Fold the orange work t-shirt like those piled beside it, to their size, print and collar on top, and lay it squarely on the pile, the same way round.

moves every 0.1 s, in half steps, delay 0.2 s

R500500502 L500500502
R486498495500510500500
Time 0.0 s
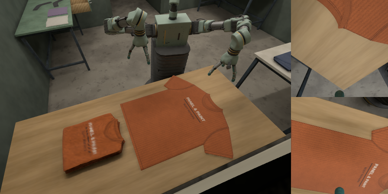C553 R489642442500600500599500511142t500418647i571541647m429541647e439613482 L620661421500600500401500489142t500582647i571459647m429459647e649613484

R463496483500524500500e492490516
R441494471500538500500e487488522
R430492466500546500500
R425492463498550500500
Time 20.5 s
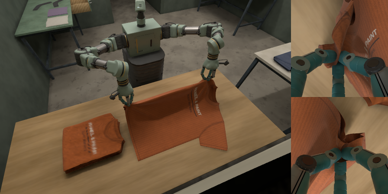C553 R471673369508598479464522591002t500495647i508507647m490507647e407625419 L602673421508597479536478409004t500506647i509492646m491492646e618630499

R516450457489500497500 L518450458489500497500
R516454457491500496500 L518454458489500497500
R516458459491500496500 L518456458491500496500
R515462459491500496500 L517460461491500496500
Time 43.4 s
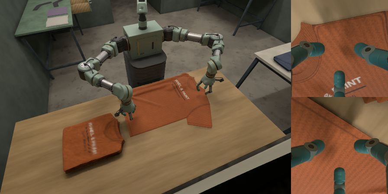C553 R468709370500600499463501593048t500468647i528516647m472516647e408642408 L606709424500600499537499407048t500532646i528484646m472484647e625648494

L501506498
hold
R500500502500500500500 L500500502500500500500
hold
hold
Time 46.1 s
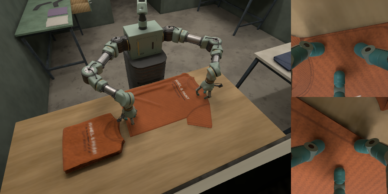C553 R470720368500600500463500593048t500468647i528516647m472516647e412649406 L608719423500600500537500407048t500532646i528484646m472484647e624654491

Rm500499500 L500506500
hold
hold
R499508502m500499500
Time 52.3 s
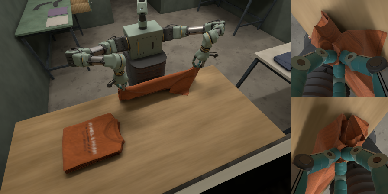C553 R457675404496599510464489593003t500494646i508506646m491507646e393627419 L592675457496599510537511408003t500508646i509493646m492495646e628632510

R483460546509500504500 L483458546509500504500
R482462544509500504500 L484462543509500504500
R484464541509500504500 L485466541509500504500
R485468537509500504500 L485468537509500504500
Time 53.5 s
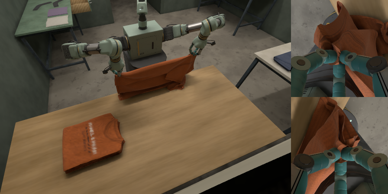C553 R451660421491597524465474590003t500494646i508506646m491507646e390619424 L585660474491597523536525410003t500508646i509493646m492495646e627623516

hold
hold
hold
hold
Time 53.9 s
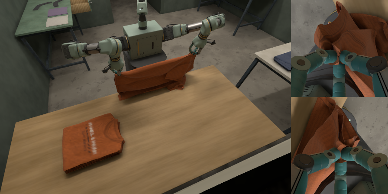C553 R451660422490597524465474590003t500494646i508506646m491507647e390619424 L585659475490597524536526410003t500508646i509493646m492495646e627623516

hold
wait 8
R497496505504498501500 L499498504504500501500
R496490507509498502500 L498492507507500502500
R494486510512498505500 L497488511511500503500
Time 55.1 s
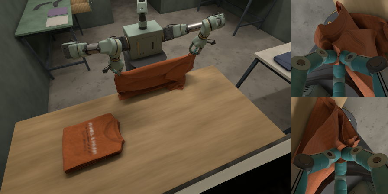C553 R451660422490597524465474590003t500494646i508506646m491507647e390619424 L585659475490596524536526410003t500508646i509493646m492495646e627623516

R491484515514500507500 L494484516514500505500
R490484519516500506500 L493486520516500506500
R491486521518500508500 L491488523518500508500e493484498
R489490523518500508500 L491492523518500508500e494484500
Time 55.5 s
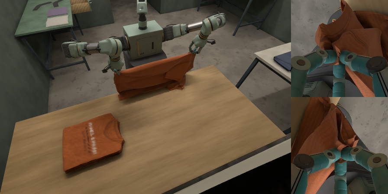C553 R450658423488595530465467588003t500494646i508506646m491507647e391618424 L584658477488595530535532412003t500508646i509493646m492495646e627622516

R489494523518500508500 L491494523518500508500e492480502
R491496523516500506500 L491496523516500506500
R493500520514500505500 L493498520514500505500
R494500516 L496500516
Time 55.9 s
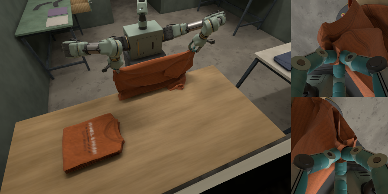C553 R448656427484591539467458584003t500494646i508506646m491507647e392617424 L583656480485591539533542416003t500508646i509493646m492495646e626620516

hold
hold
hold
L499500502
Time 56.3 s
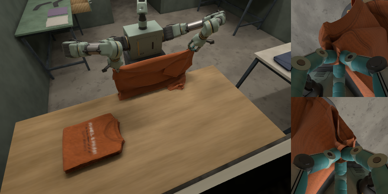C553 R447655429483588544467453582003t500494646i508506646m491507647e392617424 L582656482483588543533547418003t500508646i509493646m492495646e626619516

hold
hold
hold
hold
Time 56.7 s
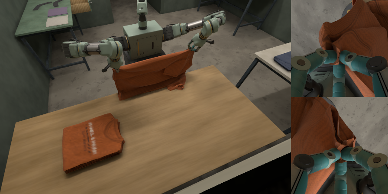C553 R447655429483588544467453582003t500494646i508506646m491507647e392617424 L582656482483588544533547418003t500508646i509493646m492495646e626619516

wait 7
R500510500502500501500 L500508500502500501500
R501518498504500501500 L501518498504500501500
R502526493505500503500 L503526495507500502500
R503530489505498503500 L504530491
R507532486 L505530486
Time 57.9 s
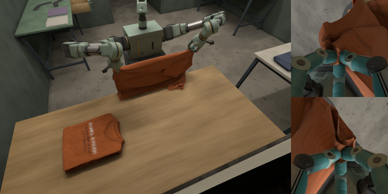C553 R447657429482588545468452581003t500494646i508506646m491507647e392617424 L582657482483588545532548418003t500508646i509493646m492495646e626619516

R508534482502500501500 L506532484502500501500
R511534477 L509534477
R511534468 L511534470
R514536464 L514536464
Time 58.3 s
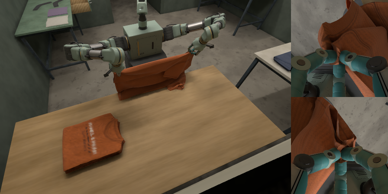C553 R448662426481587546468450580003t500494646i508506646m491507647e394619422 L583662480482587547532550420003t500508646i509493646m492495646e626621514

R516536459 L516536459
R516538459 L518538458
R516540459 L518540458
R515542459 L516542459
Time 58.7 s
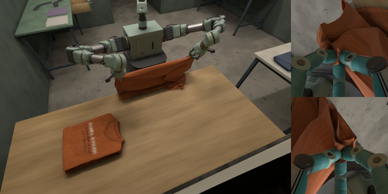C553 R451667420481586547468450580003t500494646i508506646m491507647e396621419 L585667474482586547532551420003t500508646i509493646m492495646e626623510

R515544459500500500500 L517544461500500500500
R515546461502500501500 L515546461502500500500
R515546461 L515546461502500501500
R515548461502498501500 L515546461
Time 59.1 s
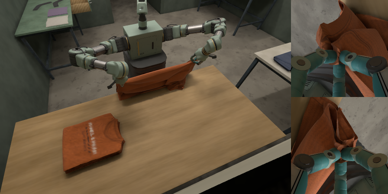C553 R453673414481586547468449580003t500494646i508506646m491507647e400624416 L588673467481586547532551420003t500508646i509493646m492495646e625626505

R515546461502500501500 L515548461502500501500
R515548461 L515548463
R515546463502500500500 L515548463502500500500
R515546463502500500500 L515546463502500500500
